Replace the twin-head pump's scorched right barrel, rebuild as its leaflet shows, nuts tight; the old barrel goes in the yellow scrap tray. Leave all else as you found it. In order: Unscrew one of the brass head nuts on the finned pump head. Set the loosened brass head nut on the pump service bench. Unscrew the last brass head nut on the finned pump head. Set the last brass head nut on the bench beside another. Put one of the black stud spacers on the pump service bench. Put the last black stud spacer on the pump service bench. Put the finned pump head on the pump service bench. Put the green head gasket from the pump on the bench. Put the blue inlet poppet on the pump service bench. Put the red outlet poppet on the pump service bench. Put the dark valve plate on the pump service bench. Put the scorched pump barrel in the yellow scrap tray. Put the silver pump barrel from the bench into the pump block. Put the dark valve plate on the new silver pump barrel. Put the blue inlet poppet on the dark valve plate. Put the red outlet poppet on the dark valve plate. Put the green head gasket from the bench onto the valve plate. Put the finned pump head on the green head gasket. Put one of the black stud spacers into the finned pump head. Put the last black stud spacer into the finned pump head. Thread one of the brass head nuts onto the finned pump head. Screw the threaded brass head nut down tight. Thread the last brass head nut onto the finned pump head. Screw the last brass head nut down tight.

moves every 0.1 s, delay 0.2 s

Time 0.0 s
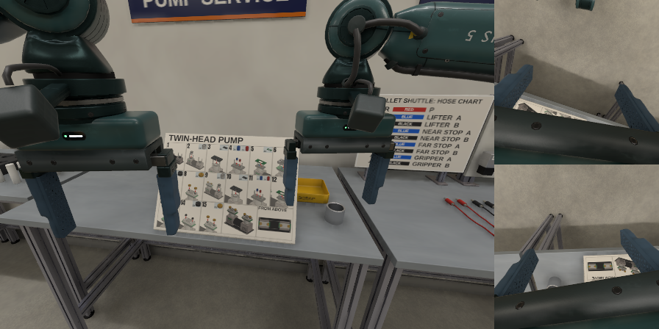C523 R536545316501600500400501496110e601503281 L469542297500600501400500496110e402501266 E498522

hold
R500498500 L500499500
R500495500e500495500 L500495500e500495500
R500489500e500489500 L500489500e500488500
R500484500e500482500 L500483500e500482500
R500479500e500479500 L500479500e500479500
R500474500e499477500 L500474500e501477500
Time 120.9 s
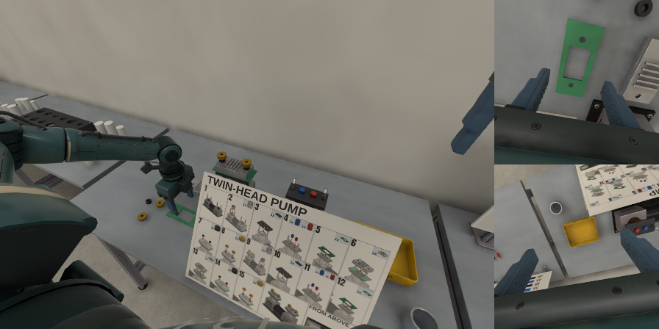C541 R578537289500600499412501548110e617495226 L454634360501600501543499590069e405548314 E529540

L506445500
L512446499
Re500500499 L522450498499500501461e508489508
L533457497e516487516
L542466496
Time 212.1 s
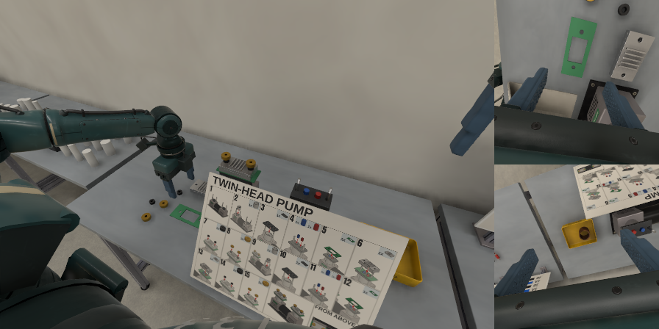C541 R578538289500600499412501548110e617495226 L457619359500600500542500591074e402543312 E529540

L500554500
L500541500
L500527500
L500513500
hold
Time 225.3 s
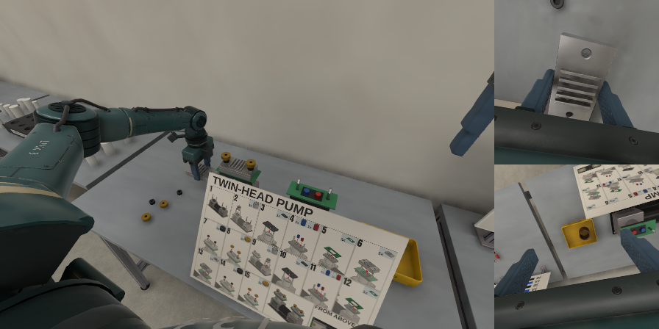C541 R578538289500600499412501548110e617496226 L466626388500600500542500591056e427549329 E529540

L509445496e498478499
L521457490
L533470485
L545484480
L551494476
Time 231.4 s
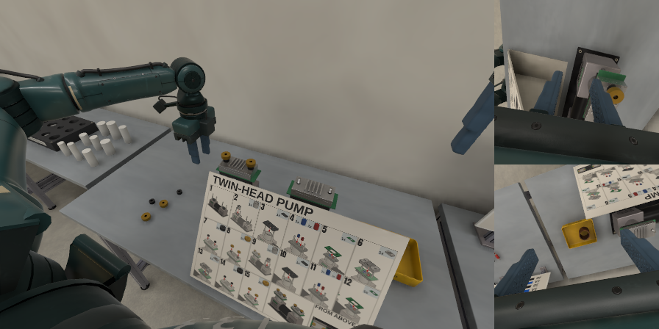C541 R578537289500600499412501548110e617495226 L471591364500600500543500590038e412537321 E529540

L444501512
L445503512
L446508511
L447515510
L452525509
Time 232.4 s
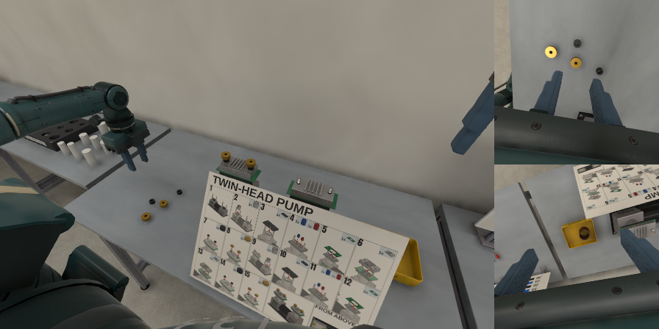C541 R578537289500600499412501548110e617495226 L421609374500600500542500591038e396542304 E529540

L499556500
L500554500
L500546499
L500533499
L500519500
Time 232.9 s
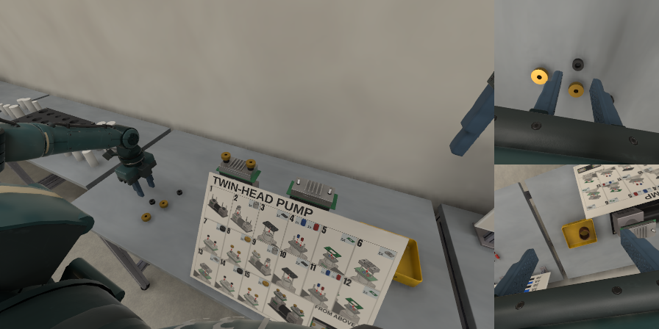C541 R578538289500600499412501548110e617496226 L419639374500600500542500591038e401546311 E529540

L500507500
hold
hold
hold
L500506502
L500513503
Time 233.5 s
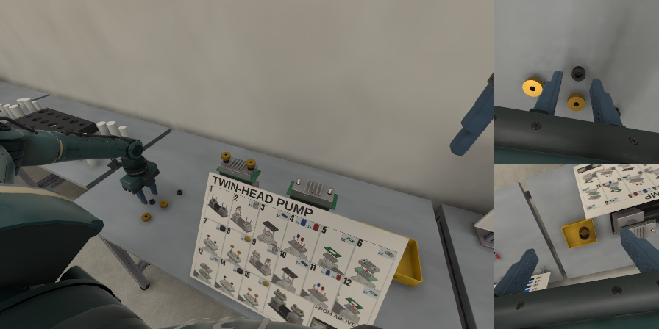C541 R578538289500600499412501548110e617496226 L419646374500600500542500591038e404550313 E529540

L501517502
L501515501
L500509499
L500503500
hold
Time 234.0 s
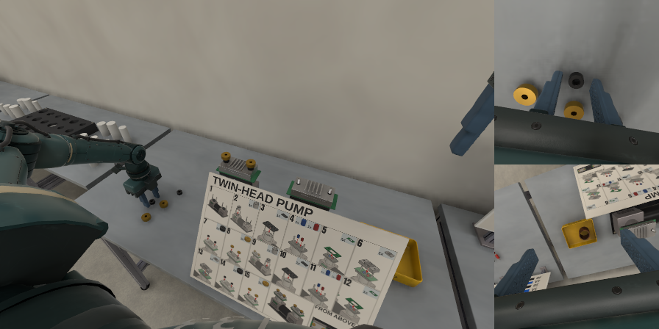C541 R578538289500600499412501548110e617496226 L419652375500600500542500591038e407552316 E529540

hold
hold
L500500500500500500462
hold
hold
hold
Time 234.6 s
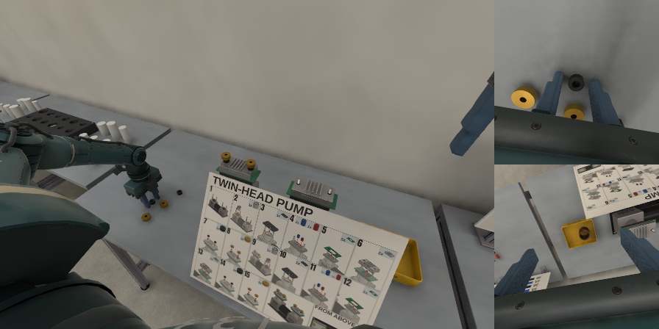C541 R578538289500600499412501548110e617496226 L419652375500600500542500591031e407553316 E529540

hold
hold
L500499500
L500491500
L500481500
L500465500
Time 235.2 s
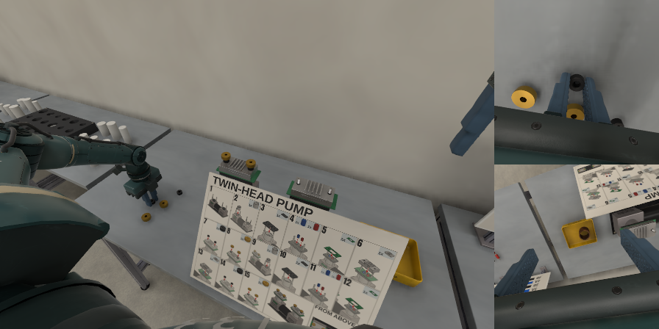C541 R578538289500600499412501548110e617496226 L419652375500600500542500591019e407553316 E529540

L500452500
L500443501
L500441501
L501441501499500500500
L503441500
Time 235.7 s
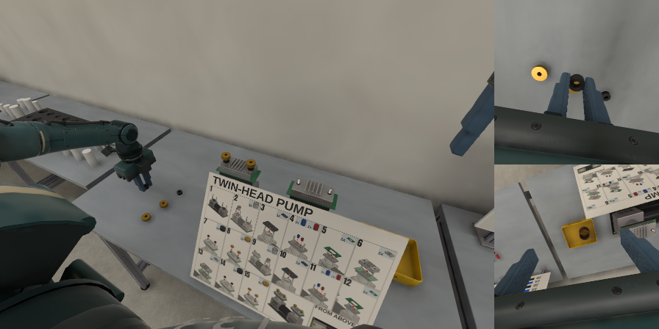C541 R578538289500600499412501548110e617496226 L419630375500600501542499591019e400546310 E529540

L509442499
L517445497
L529452495
Re500500500 L540461493e507491509
L550473492
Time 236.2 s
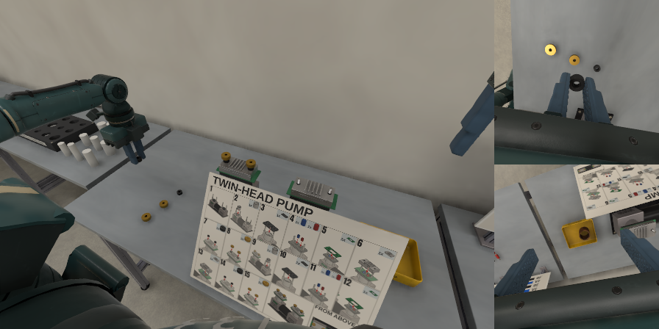C541 R578538289500600499412501548110e617496226 L424600374500600501542499591019e396542305 E529540

L556483491
L558494489
L559498489
L559501489
L558500489
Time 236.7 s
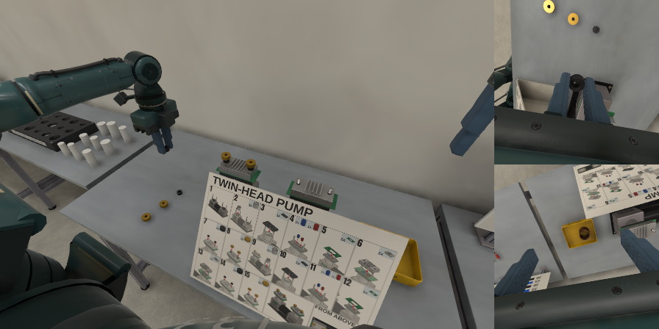C541 R578538289500600499412501548110e617496226 L451590369499600500542500591019e402538312 E529540

L558500489e530494523
L558500489e534492523
L558500490e537492522
L559500490
L558500490
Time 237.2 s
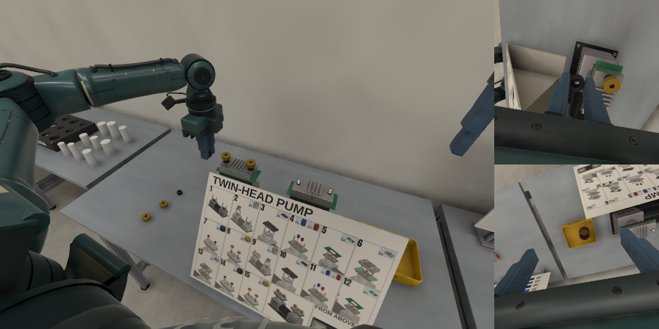C541 R578538289501600499412501548110e617495226 L482590363499600500543500591019e417535323 E529540

L558500489
L558501489
L558500489e549496511
L559500489e552496508
L557500490e551497504
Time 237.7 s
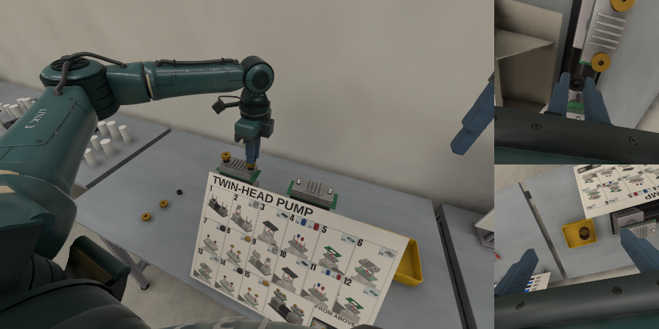C541 R578538289501600499412501548110e617495226 L513589358500600499542501591019e440534333 E529540

L553501490e549501501
L545502492e541502498
L530506495e529504498
L514509498e514504499
L504507499
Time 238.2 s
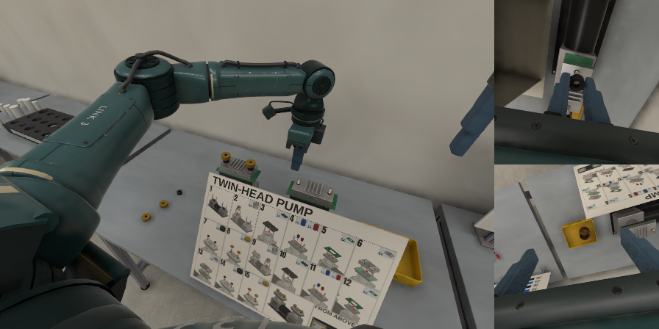C541 R578538289500600499412501548110e617496226 L539590353500600499543501590019e466533335 E529540

hold
L500501500
hold
L500502500
L500508500
L500515500
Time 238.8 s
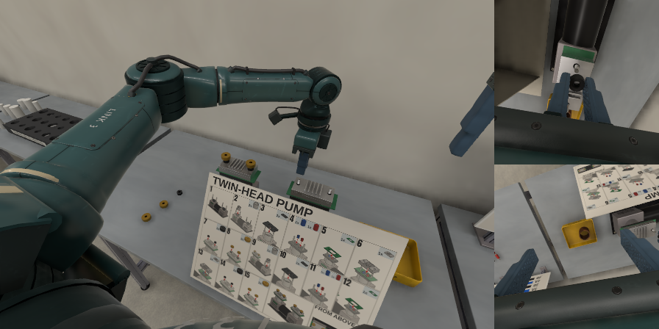C541 R578538289500600499412501548110e617496226 L541593353500600499543501591019e469535334 E529540

L500518500
L500517500
L500516500
L500515500
L500513500
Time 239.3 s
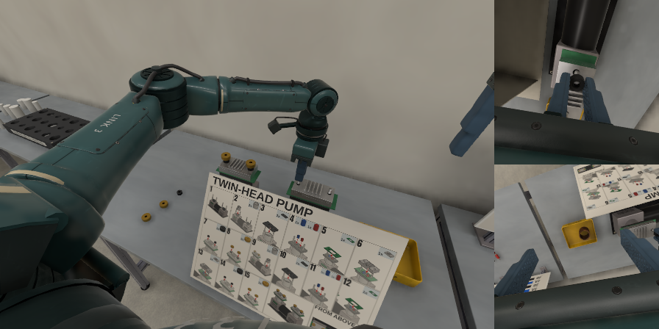C541 R578538289500600499412501548110e617496226 L541600353500600499542501591019e470538335 E529540

L500511500
L500506500
hold
hold
L499502500500500500514
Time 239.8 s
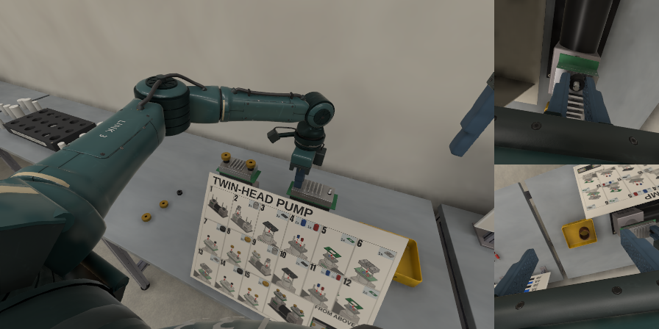C541 R578538289500600499412501548110e617496226 L542605353500600500542500591019e470541335 E529540

hold
hold
hold
L500499500
L500492500
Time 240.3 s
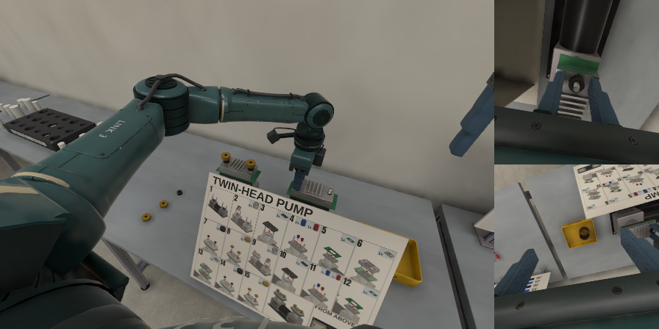C541 R578538289500600499412501548110e617496226 L541606353500600500542500591033e470541335 E529540

L500483500e500489500
L496472502e495483500
L489467504500500500505
L475474508
L463485513
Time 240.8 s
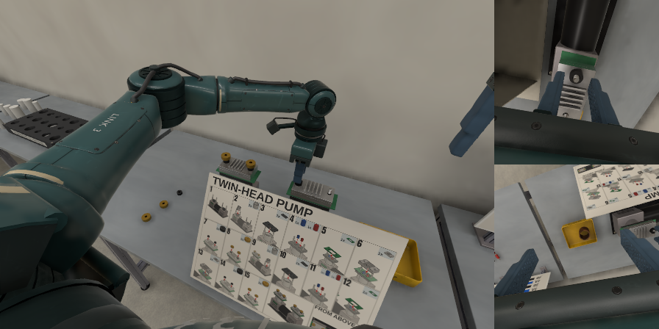C541 R578538289500600499412501548110e617495226 L540597353500600500542500591033e469537335 E529540

L452495516
L448499517e455499498
L446500518e455498495
L445500518e455499492
L445500518
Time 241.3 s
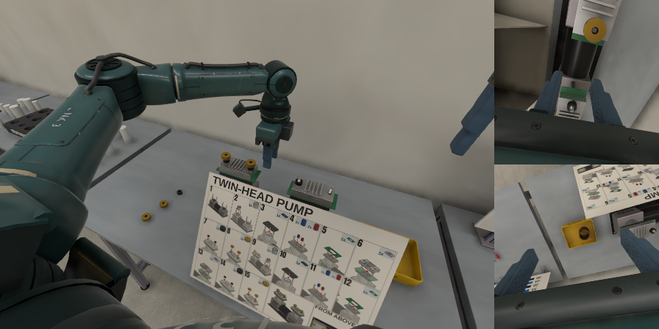C541 R578538289500600499412501548110e617496226 L518592360500600500543500591038e451534335 E529540

L446500518
L446500518
L445500518
L445500518
L446500518e473501486
